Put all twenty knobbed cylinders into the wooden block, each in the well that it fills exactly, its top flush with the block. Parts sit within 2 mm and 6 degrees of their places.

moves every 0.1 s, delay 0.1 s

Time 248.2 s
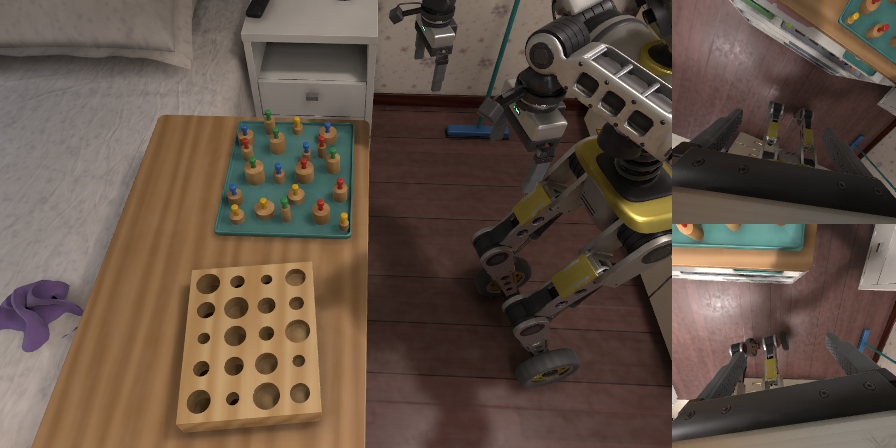C554 R548681488500600500479500598110e594608540 L569653391500600500478500598110e616610338

hold
R500497500 L500497500
R500490500e500491500 L500490500e500491500
R500483500e500482500 L500483500e500482500
R500481500e499479500 L500481500e500479499
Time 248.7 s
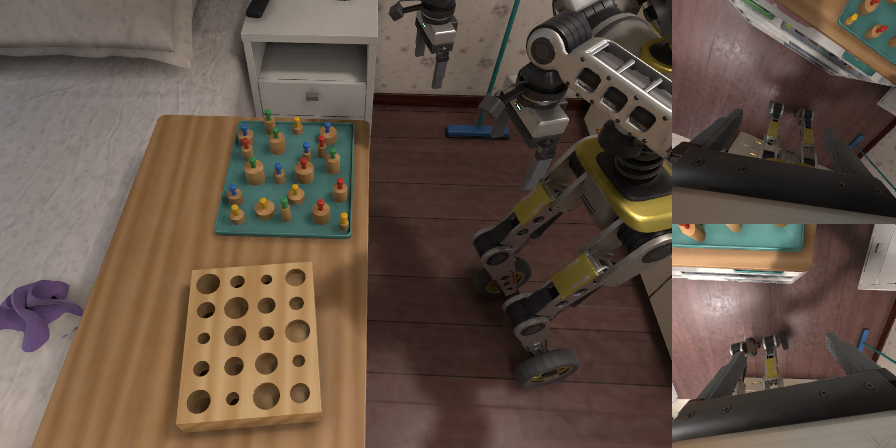C554 R548678488500600500479500598110e594606540 L569650391500600500478500598110e616609338

R500486500e499484500 L500486500e500484499
L500493500
hold
hold
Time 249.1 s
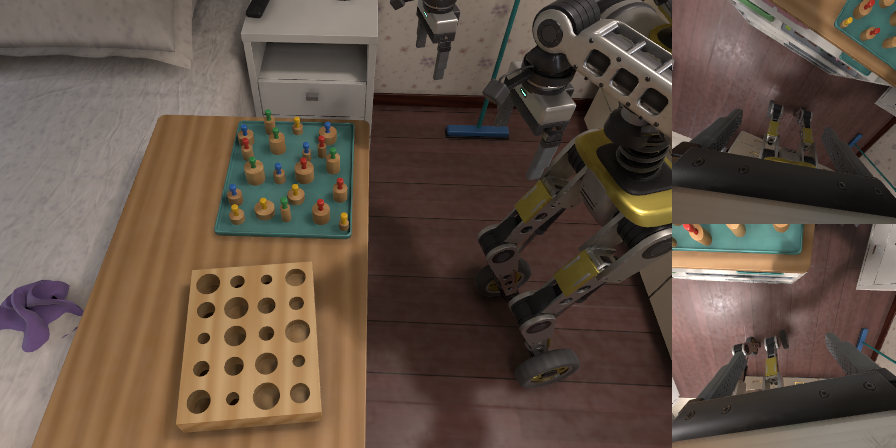C554 R548673487500600500479500598110e594600540 L569646391500600500478500598110e616602338

hold
R500499500
B501500499
B507500492
B519500479
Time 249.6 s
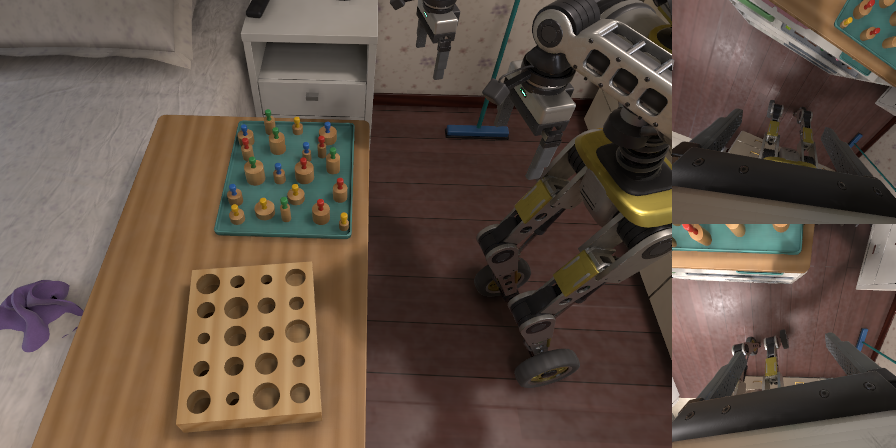C554 R548673488500600500479500598110e594600540 L568645391500600500478500598110e616602338

R499501501 B534499464
L497502501 B547498451
B556497442
B560496436
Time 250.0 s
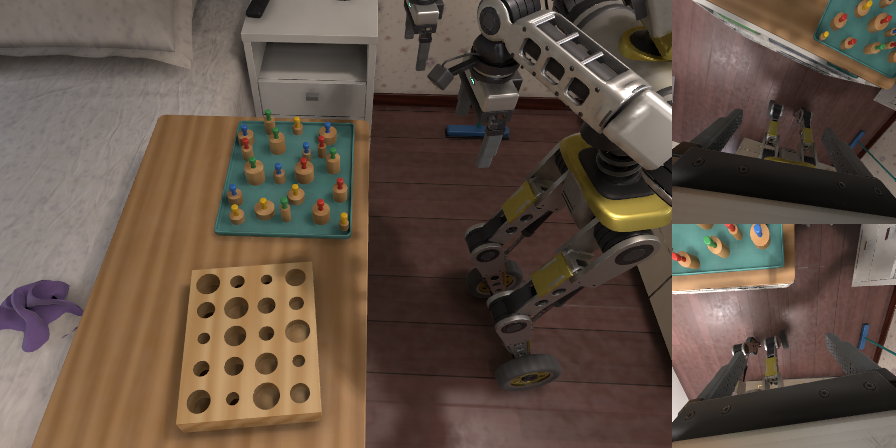C554 R539673497500600500490500600110e591600544 L548646399500600500490500599110e594602340

R500500501 L499500501 B562496433
B561496434
B556497440
B546498450
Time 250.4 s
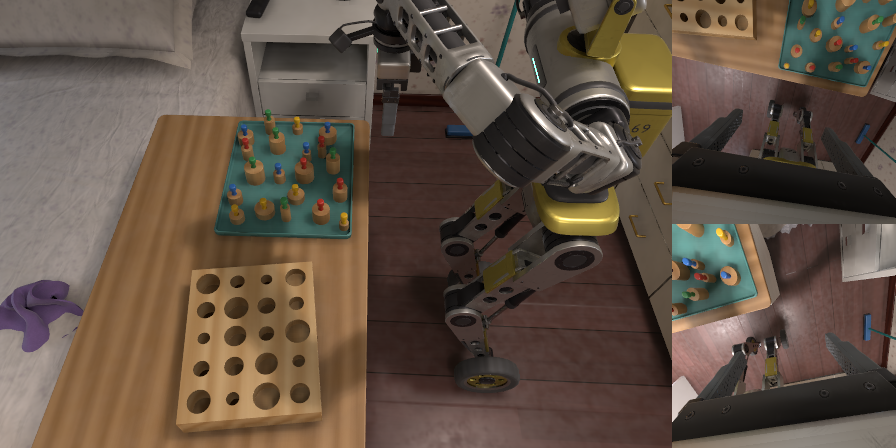C554 R526673516500600500510500600110e587600551 L515646418500600500509500600110e549602351

L502499499 B535499462
R502499499 B522499476
R501499499 B509499489
R500499498 L501499498 B500500487
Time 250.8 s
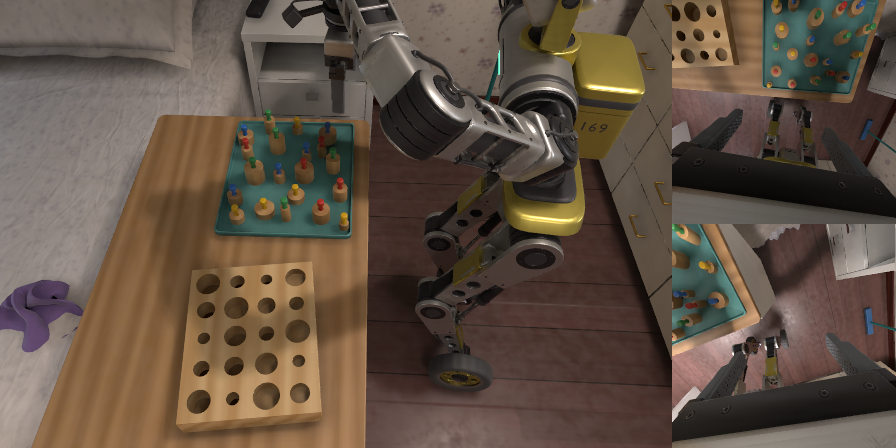C554 R520673527500600500520500598110e584600556 L500646430500600500519500598110e523602362

R501499499 L502499499 B498500472
B499500454
R500501502 B501500442
B501501437
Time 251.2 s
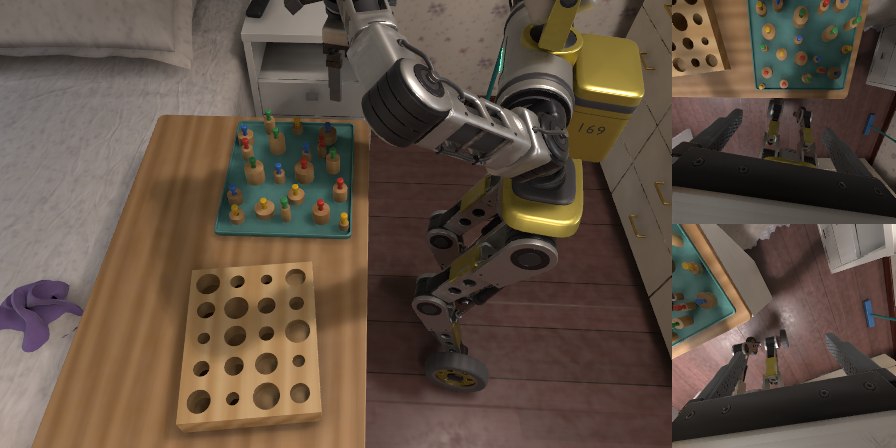C554 R530673534500600500529500596110e593600557 L500646439500600500528500596110e518602368

R501499500 L500500500 B501501439
B500500448
B500500463
B500500482
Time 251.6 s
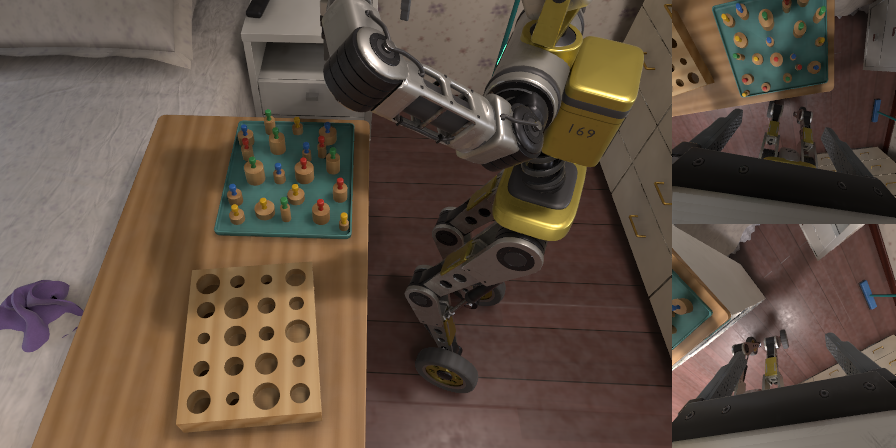C554 R546673544500600500545500590110e613600557 L501646456500600500544500590110e506602384

R499500499 L500500498
R498500498 L499500498
hold
hold
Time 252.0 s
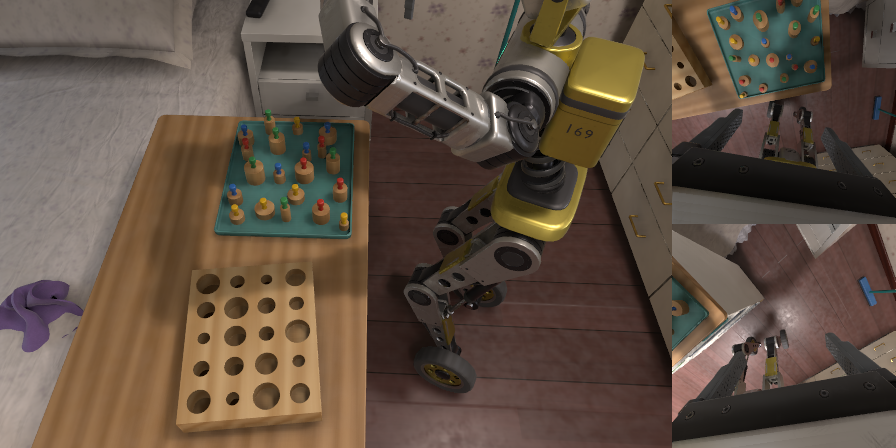C554 R547673545500600500546500589110e617600556 L501646458500600500545500589110e504602387

hold
hold
L498502497502500504460
L495505495504500508460
L493514492506500512460
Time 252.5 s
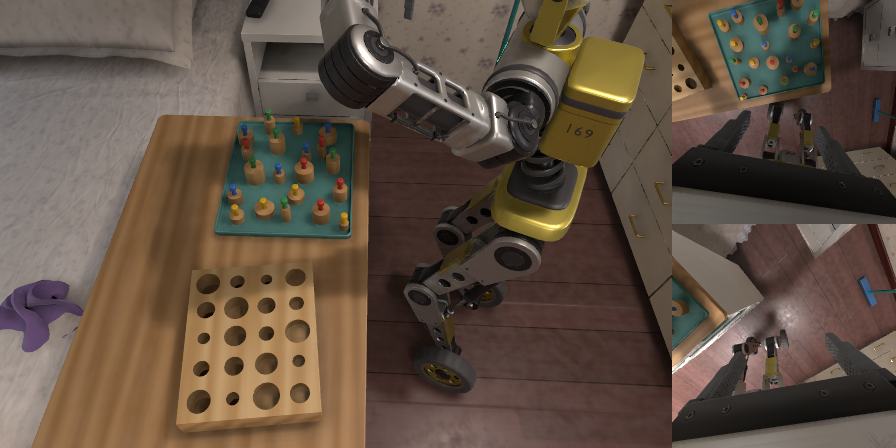C554 R547673545500600500546500589110e616600556 L501646457496600502546500589075e504602386

L492526491507500514466
L493538492506500512500
L494546494505500509500e496515485
L496549496504500506500e495515491
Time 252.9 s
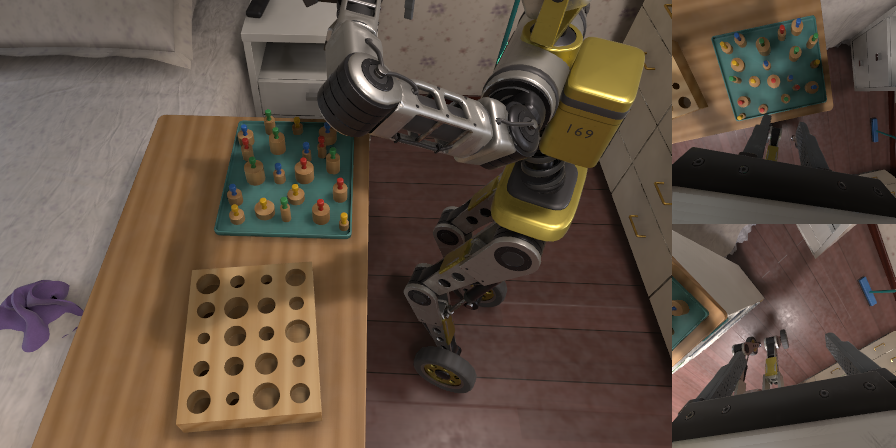C554 R548673545500600500546500589110e617600556 L498659454479597511546500589036e504606377

L498549497502500504500
L498549498501500503500
L499549499501500502500
L500544499
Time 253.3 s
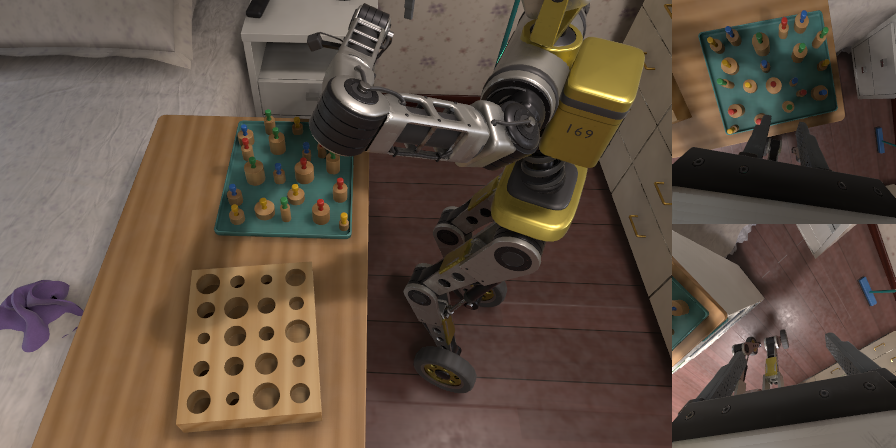C554 R548673545500600500546500589110e617600556 L496680453473595513545500589036e500613375

L500535500e493511507
L500522500
L500511500
L500504500
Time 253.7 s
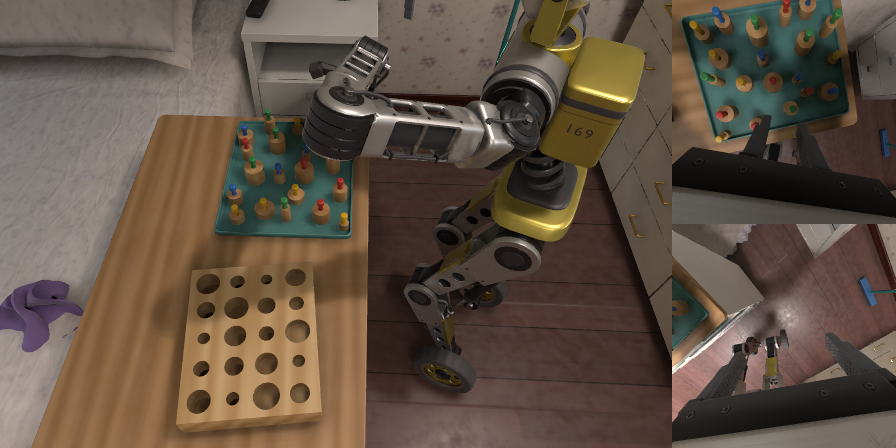C554 R547673545500600500546500589110e617600556 L496693453473595514545500589036e497619378

L500502500
hold
hold
hold
L496508511500502500500
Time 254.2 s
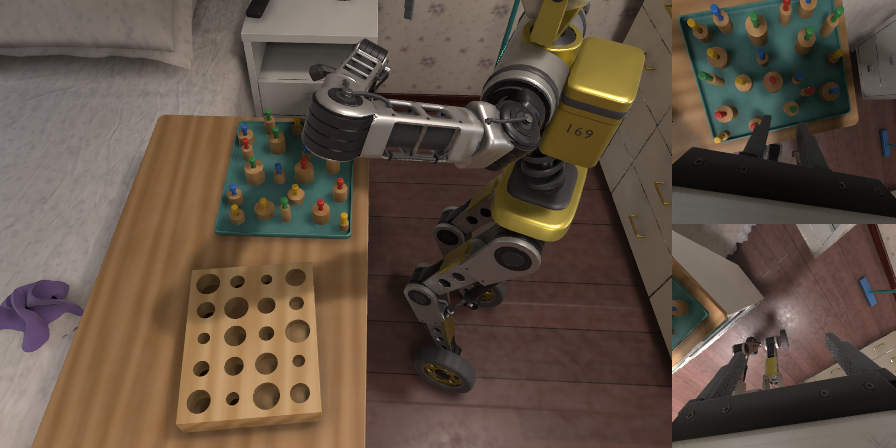C554 R548673545500600500546500589110e617600556 L496694453473595514545500589036e497620378

L493520520500503500500
L493537519500503500500
L495547512
L498545505
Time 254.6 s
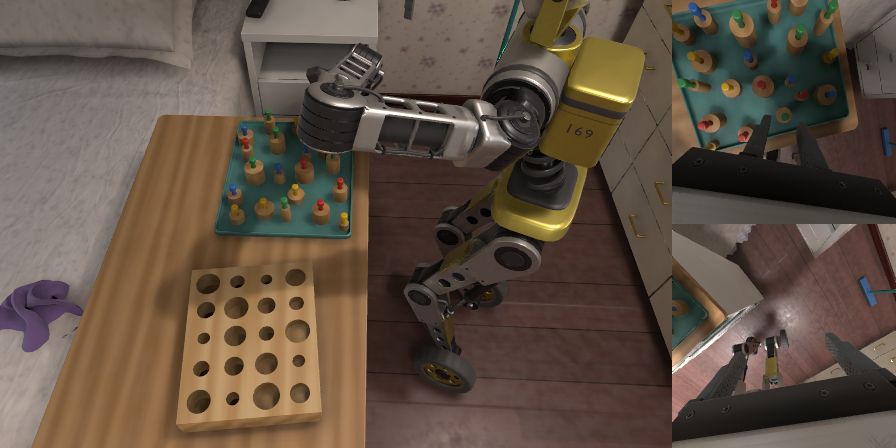C554 R548673545500600500546500589110e617600556 L494702459473595515548500588036e494623385

L500536501500501501500
L500520500
hold
hold
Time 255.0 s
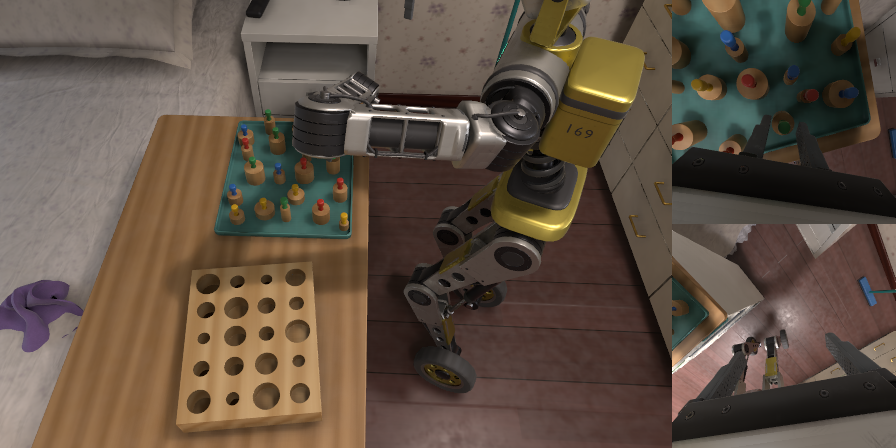C554 R547673545500600500546500589110e617600556 L494717460473595515549501587036e491632390

hold
hold
L500500500501500500464
hold
hold
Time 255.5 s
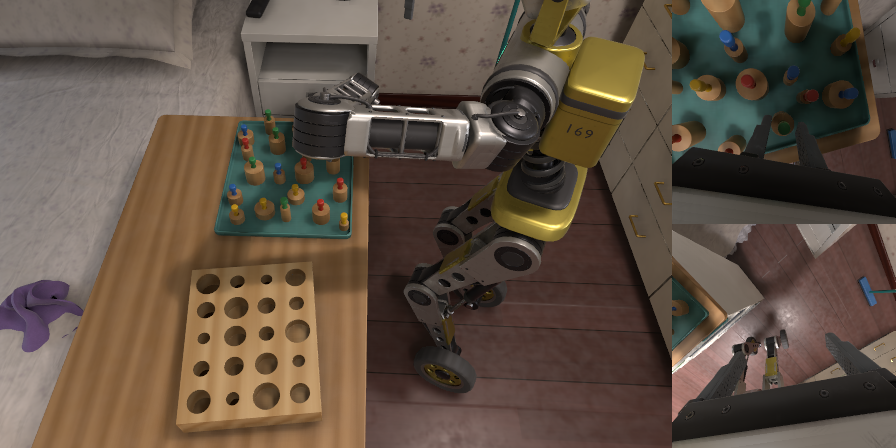C554 R548673545500600500546500589110e617600556 L494717460473595516549500587019e491632390

hold
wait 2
L500486500e503488500
L500471499e505480494
L498458495499498499500
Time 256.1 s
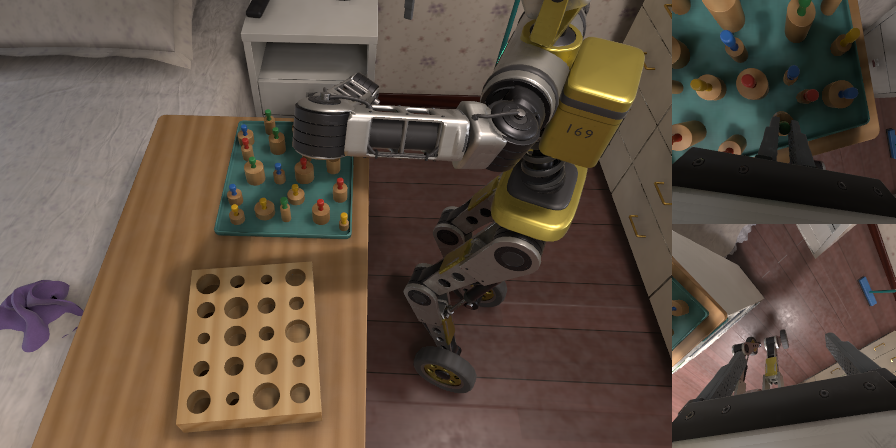C554 R547673545500600500546500589110e617600556 L494715460473595516549500587015e492630389

L495454487499496499500
L490457476500493498500
L487464466500490497500
L484474457500487497500
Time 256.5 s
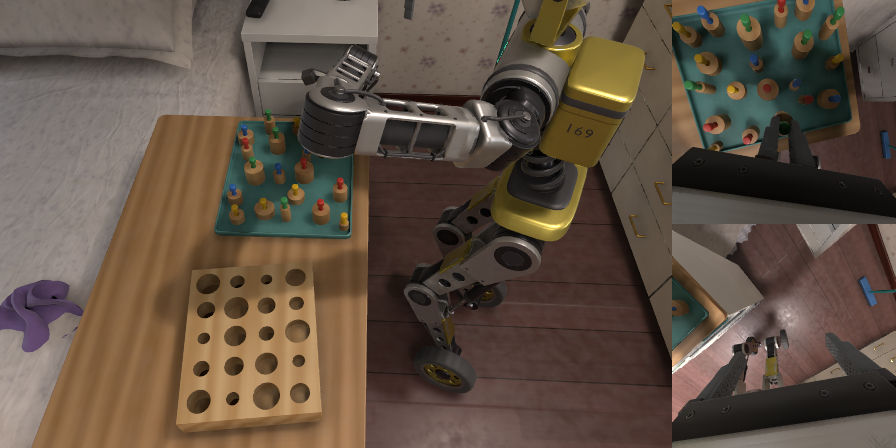C554 R548673545500600500546500589110e616600556 L492697454473595514544499590015e496622379

L482483452500486497500
L481491450500485496500e522509456
L480496449499485496500
L480499449499485497500
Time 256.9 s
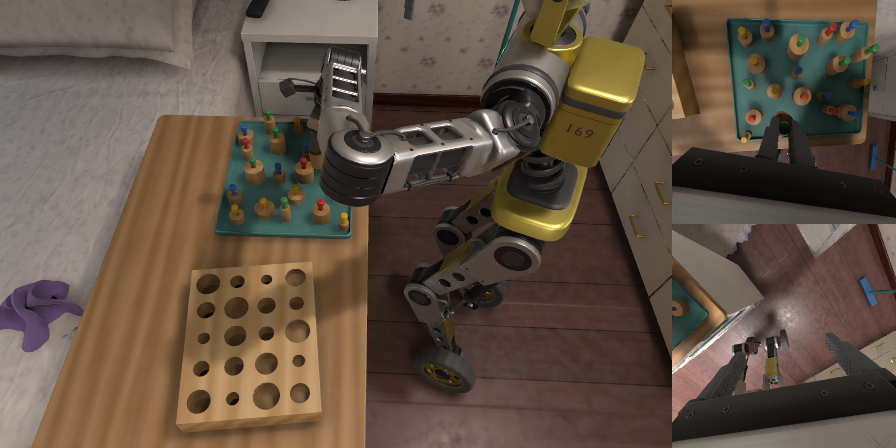C554 R548673545500600500546500589110e617600556 L484689435476597510526497597015e504624359

L480500449499485497500
L480501448499484497500
L480501449500484496500
L480500449500485496500
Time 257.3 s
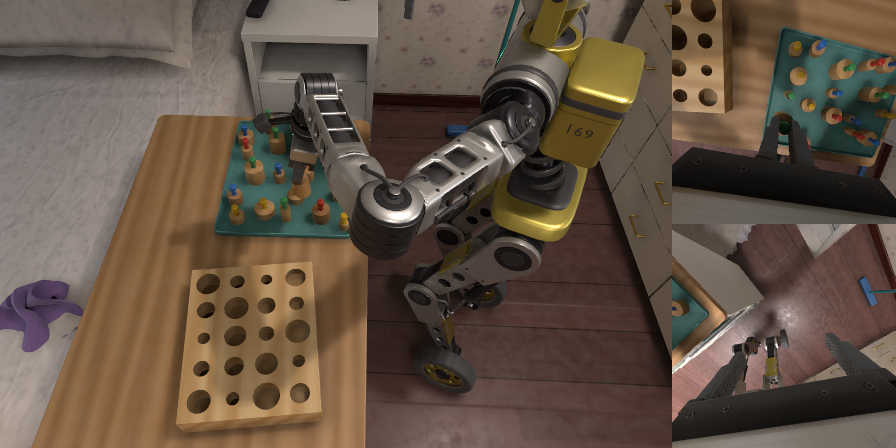C554 R547673545500600500546500589110e617600556 L476688414480598504504496600015e514633344

L480500449499485497500
L480500449499485497500
L480500449499484497500
L481500449500484497500
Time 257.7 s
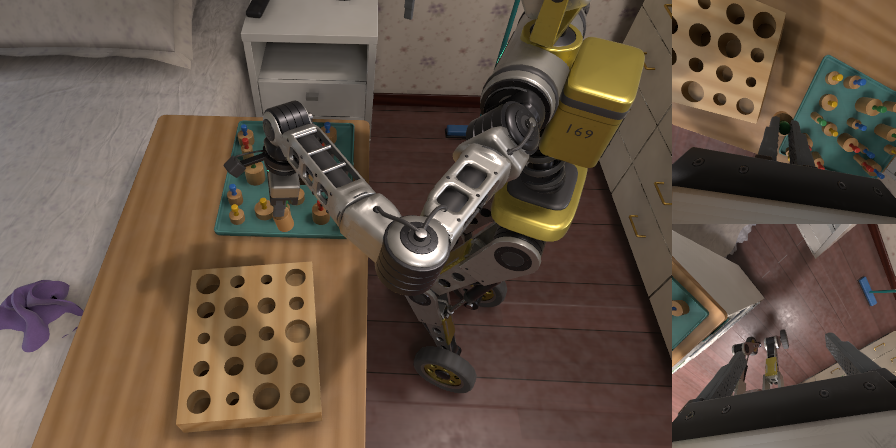C554 R548673545500600500546500589110e617600556 L467688392485599501481496598015e522641337

L481501449500485497500
L481500450499485496500
L481500451499485496500
L482500456499487497500
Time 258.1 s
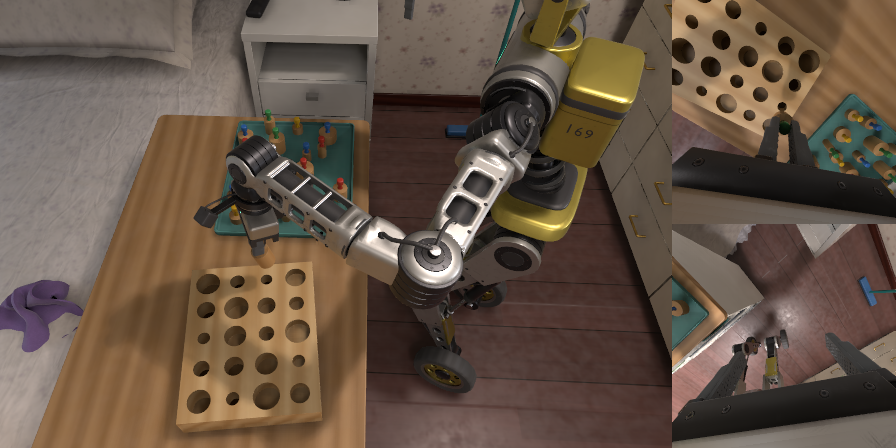C554 R548673545500600500546500589110e617600556 L459689370490600498460498591015e525644334

L486500464499489498500
L492501479
L496501493500498500500
hold
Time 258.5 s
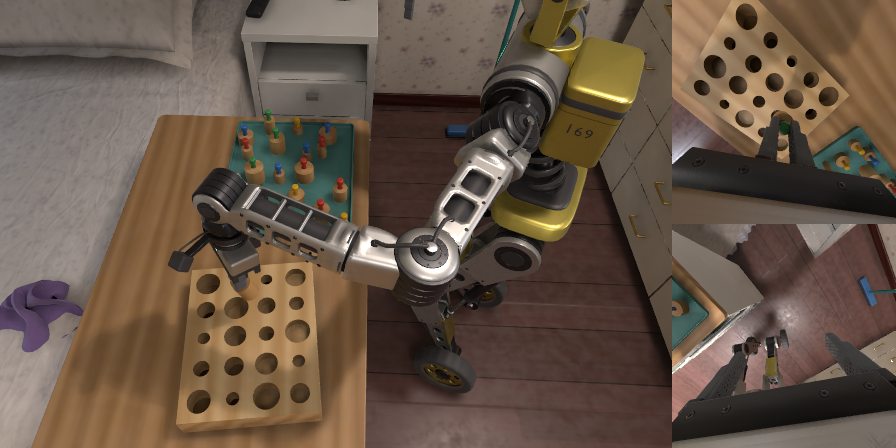C554 R547673545500600500546500589110e617600556 L454689355494600496446500584015e524643335

L500500501
hold
hold
hold
L486501501497501504500
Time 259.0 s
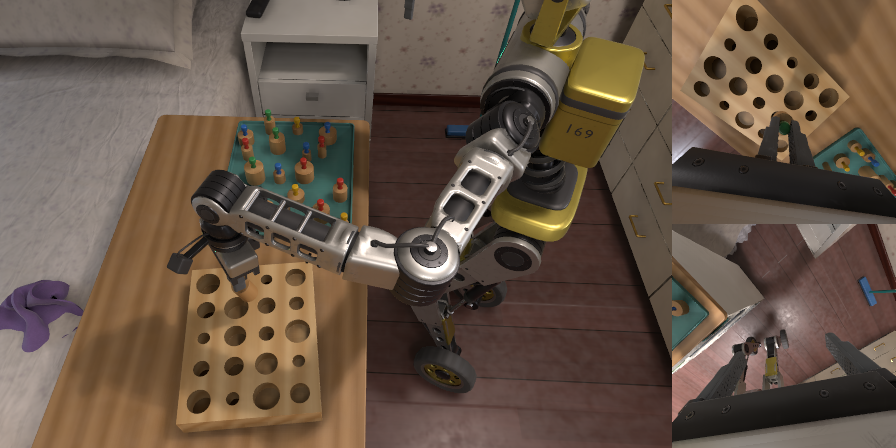C554 R548673545500600500546500589110e617600556 L453689355494600497446500584015e524643335

L472502502495502509500
L460507504493504512500
L455514504492504513500e480488516
L465524503493503511500e485494512
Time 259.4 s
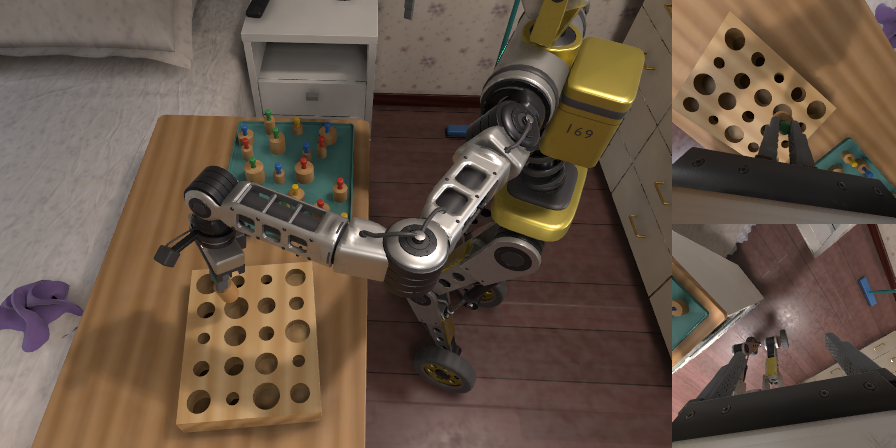C554 R548673545500600500546500589110e617600556 L443690356484598491448499586015e520641338

L480528501496502507500e492503506
L493523500e497506502
L497512500e499503501
L499504500500500501500
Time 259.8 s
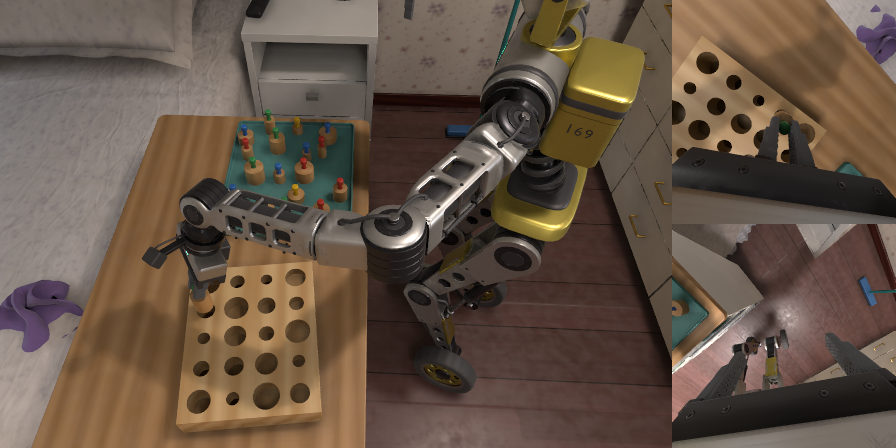C554 R547673545500600500546500589110e617600556 L433701357474595485451500587015e515640342

hold
L501500500
hold
hold
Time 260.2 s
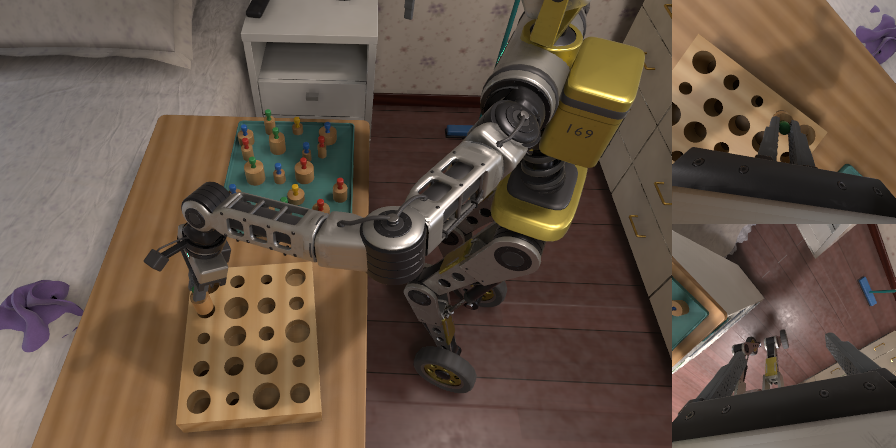C554 R548673545500600500546500589110e616600556 L433702357473595485451500587015e515640342

L500500500
L500501500
L500505500
L500509500
L500510500
L500511501
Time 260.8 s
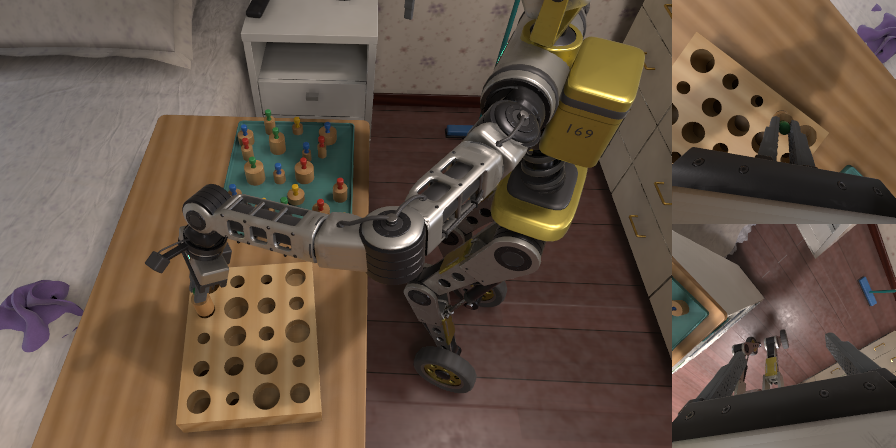C554 R548673545500600500546500589110e616600556 L433704357473595485451500587015e515641342

L500515501
L500520500
L500521500
L501518500
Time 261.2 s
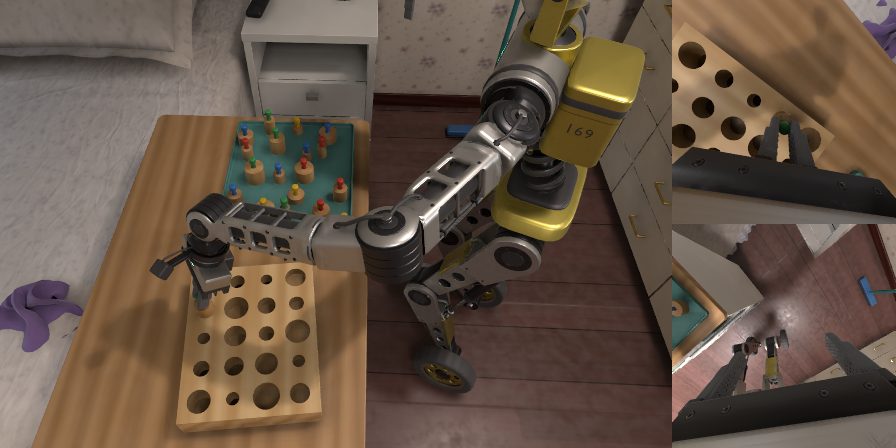C554 R548673545500600500546500589110e617600556 L433710357473595485451500587015e514642343

L501513500
L500508500
hold
L500501500
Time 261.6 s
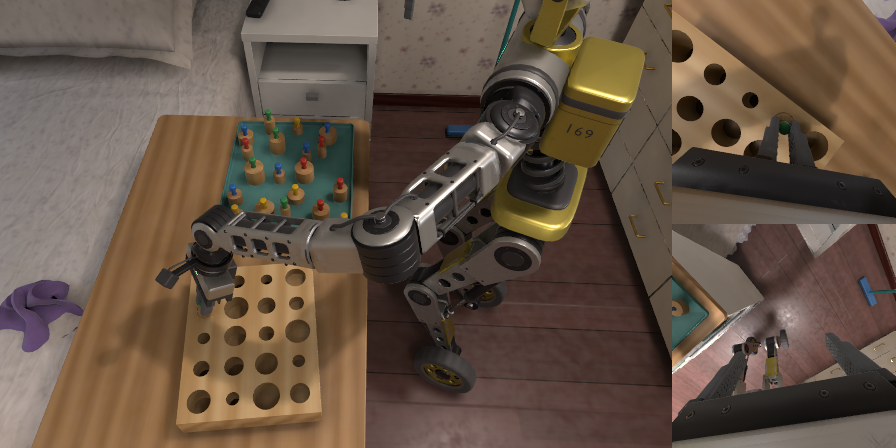C554 R548673545500600500546500589110e617600556 L433716357473595485451500587015e513643343

hold
hold
L500501500500500500522
hold
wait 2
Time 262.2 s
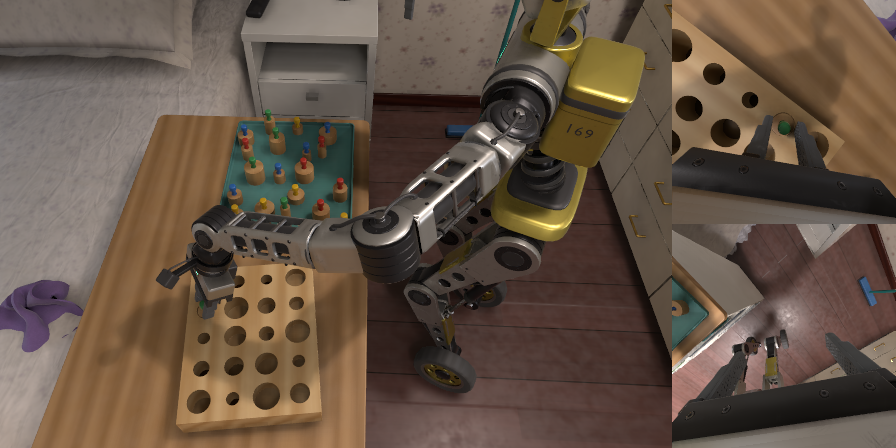C554 R548673545500600500546500589110e616600556 L433716357473595485451500587037e513643343

L500493500
L500480501
L505474511500503500500
L514478527500507500500
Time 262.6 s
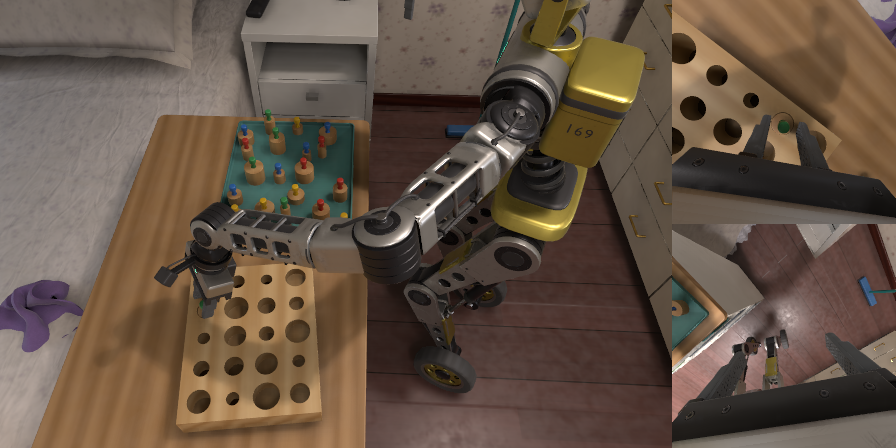C554 R547673545500600500546500589110e616600556 L433713357473595485451500587037e514642343

L521485539500510500500
L524491544500511499500
L524496546500511499500
L524499547500511500500
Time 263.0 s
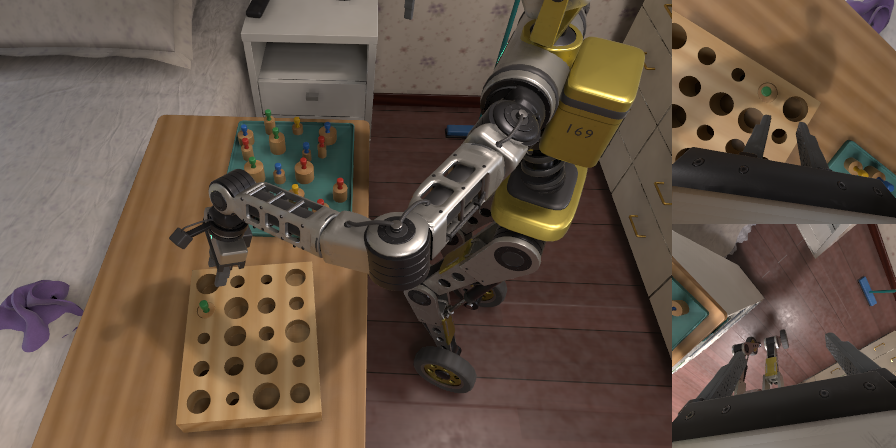C554 R548673545500600500546500589110e616600556 L441705372471595488463500593037e517642340

L524499547500511500500
L524500546500511500500
L524501546500511499500e489492511
L524501547501511499500
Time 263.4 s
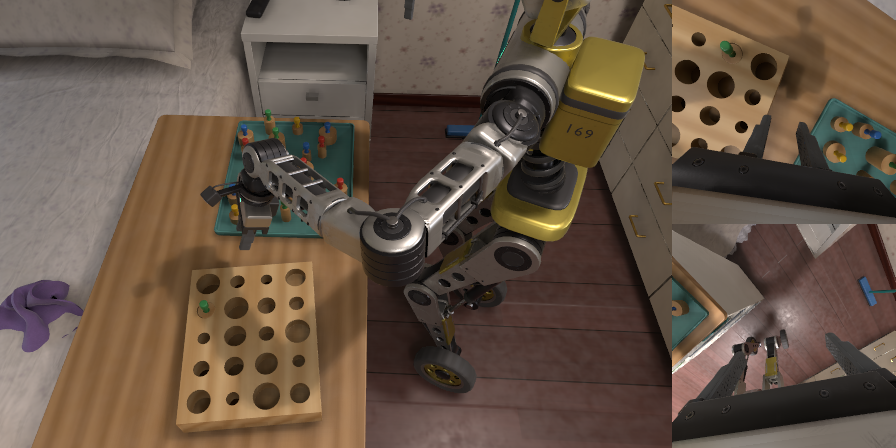C554 R548673545500600500546500589110e616600556 L451705392469595493478500598037e515641342

L524500547501511500500
L525502546500511500500
L522504542500510500500
L518507535500509499500
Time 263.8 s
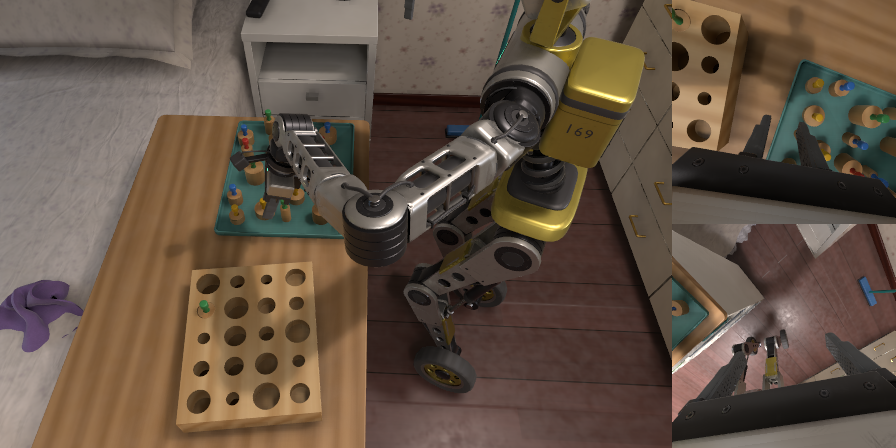C554 R548673545500600500546500589110e617600556 L462705411469595498494500600037e509638348

L512509523501506499500
L505508510
L501505502500501500500
L500503500
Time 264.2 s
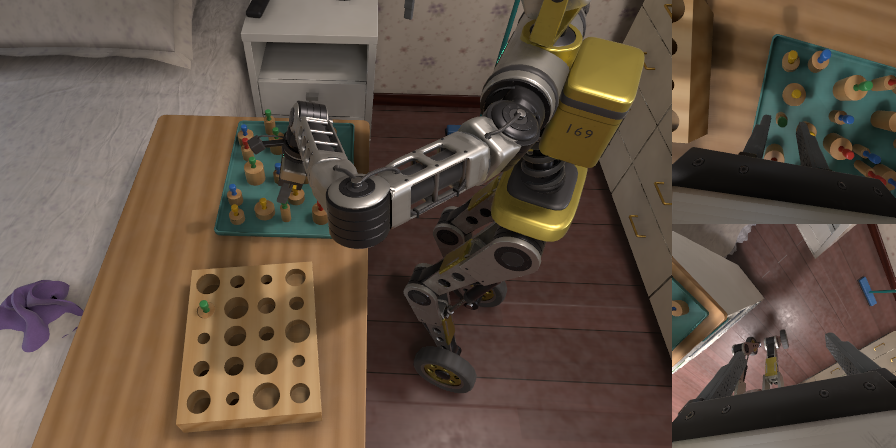C554 R547673545500600500546500589110e617600556 L467709422469595501503500600037e504638354

L500502500500500500500
hold
hold
hold
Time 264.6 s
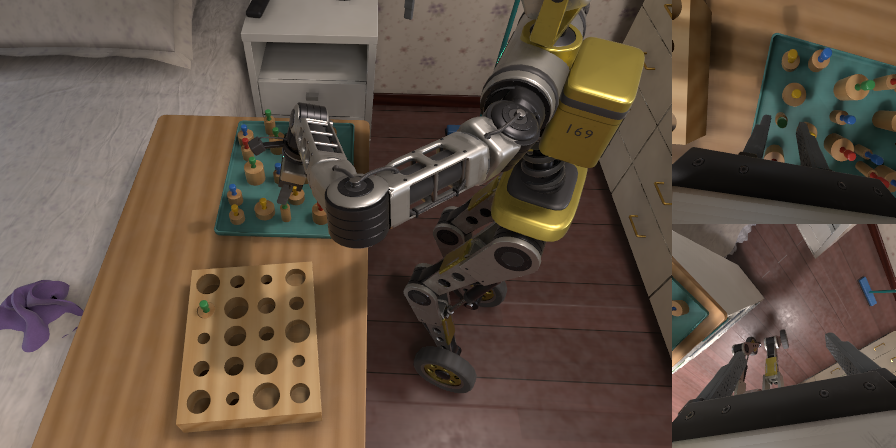C554 R548673545500600500546500589110e617600556 L467709422469595501503500600037e504638355

L500510499
L499520498
L499520498
L499513499
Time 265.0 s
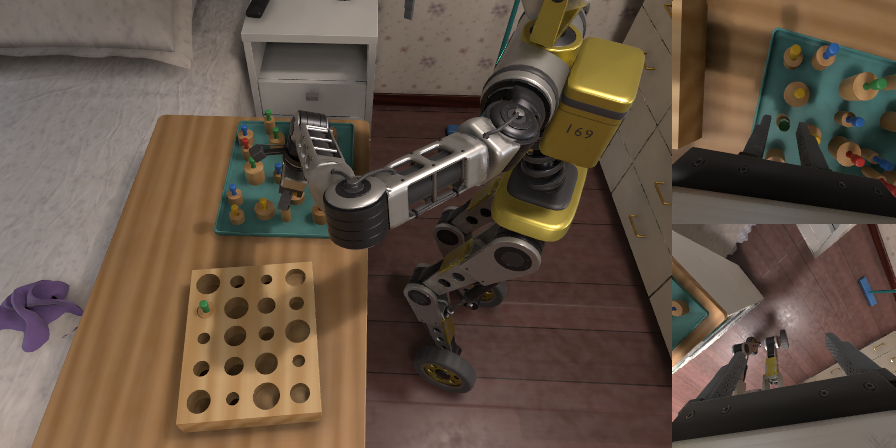C554 R548673545500600500546500589110e617600556 L467715421469595501503500600037e503640355

L500507500
hold
hold
hold
L500499500500500500464
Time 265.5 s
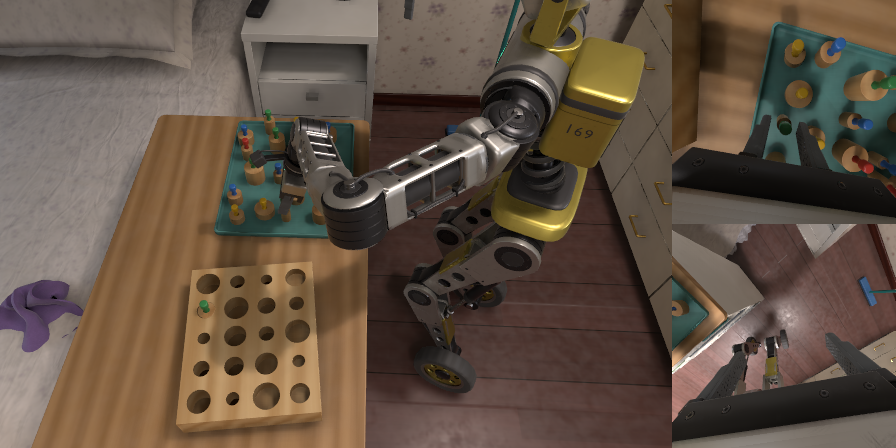C554 R548673545500600500546500589110e617600556 L467717421469595501503500600037e503641355

hold
hold
hold
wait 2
L500485500
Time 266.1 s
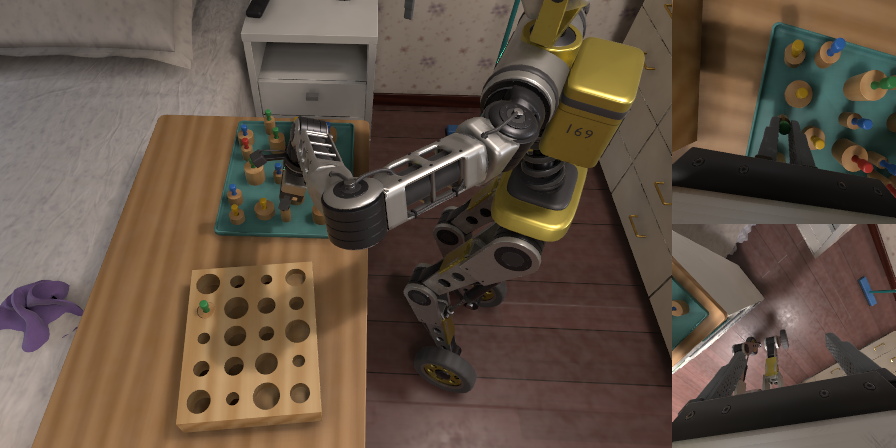C554 R548673545500600500546500589110e617600556 L467717421469595501503500600015e503641355

L499469498e505488495
L495457489500497500500
L491456477500494500500
L486464464500492500500
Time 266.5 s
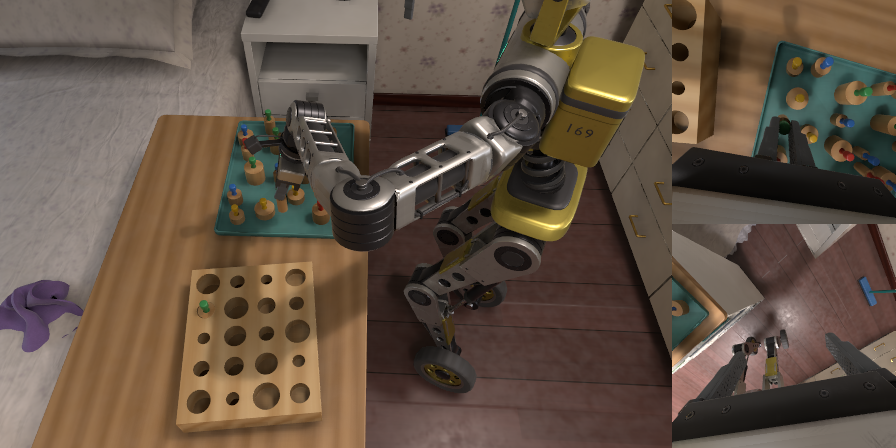C554 R548673545500600500546500589110e616600556 L465704418469595500501500600015e505637353

L482474455500490500500
L479485449500488500500
L478492447499487500500
L478496446499487500500
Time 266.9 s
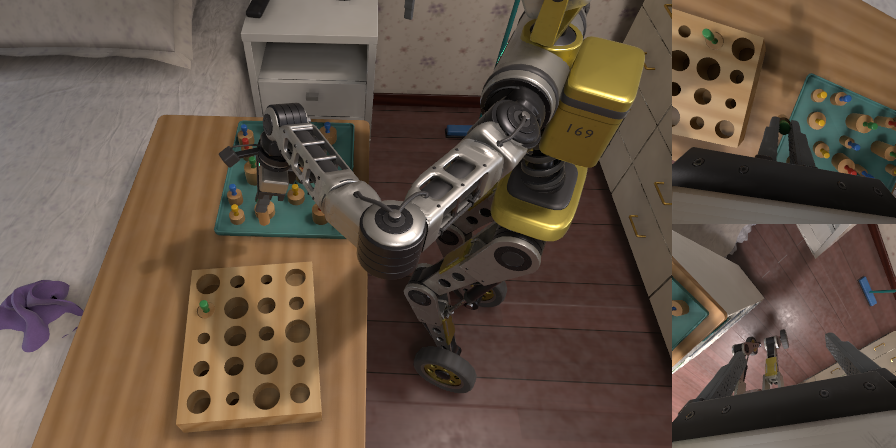C554 R548673545500600500546500589110e616600556 L458694399469595496485499599015e514639343

L478498446499487500500
L478500446500487500500
L478501446500487500500
L478501446499488500500
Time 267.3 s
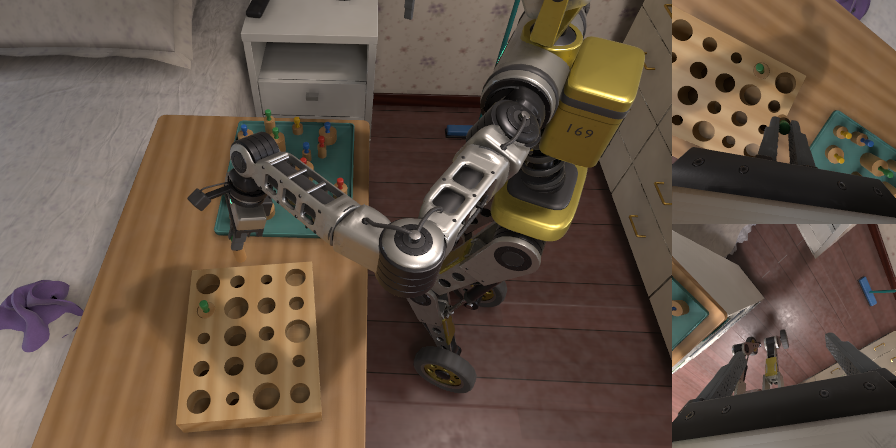C554 R548673545500600500546500589110e617600556 L448693376471595490467499594015e520642337

L478501446499488501500
L478503446500487501500
L479507449500487501500
L483514459499490500500
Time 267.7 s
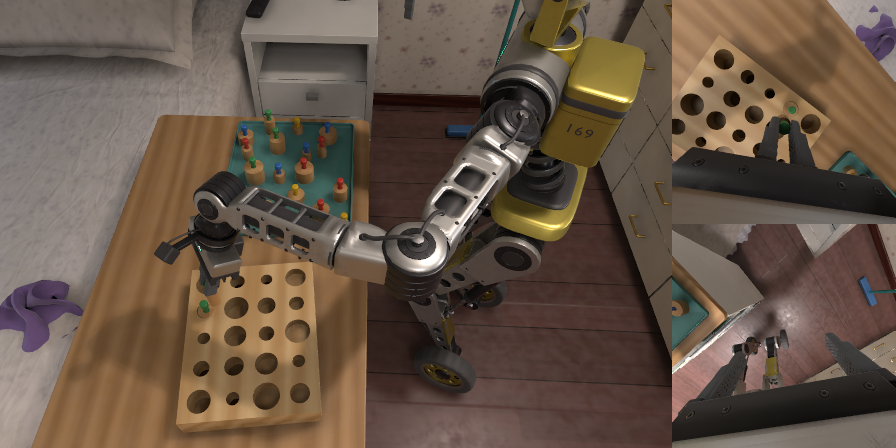C554 R548673545500600500546500589110e617600556 L439694353474595485450499586015e522643337

L488520472499494500500
L494517487499497501500
L498510496
L500505500500500500500
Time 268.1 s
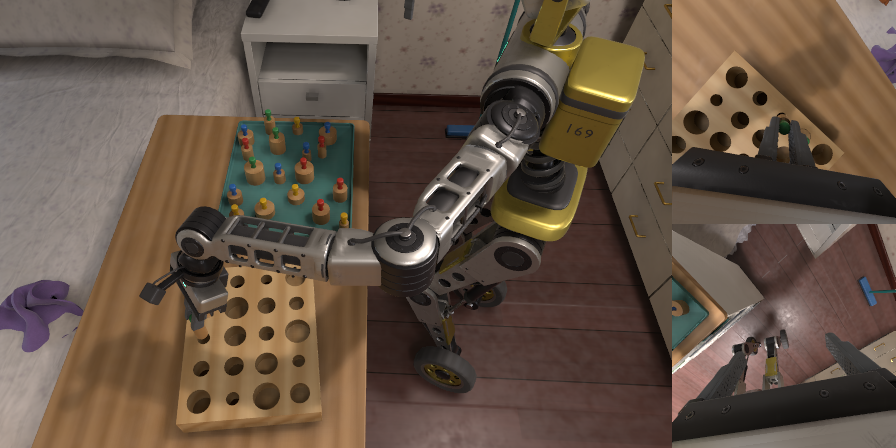C554 R547673545500600500546500589110e617600556 L435701343474595482443500582015e519643338

hold
hold
hold
L500504501
L500509501499500500500
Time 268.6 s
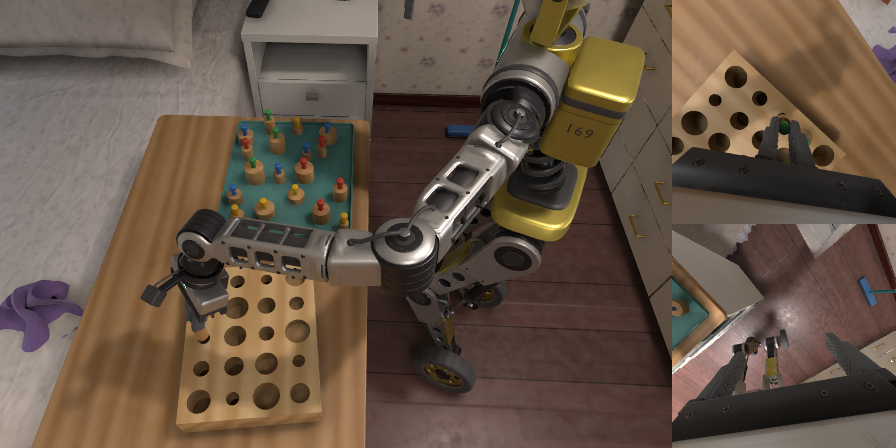C554 R548673545500600500546500589110e616600556 L435702343475595482443500582015e519643339

L500511501
L500511501
L500515500
L500520500
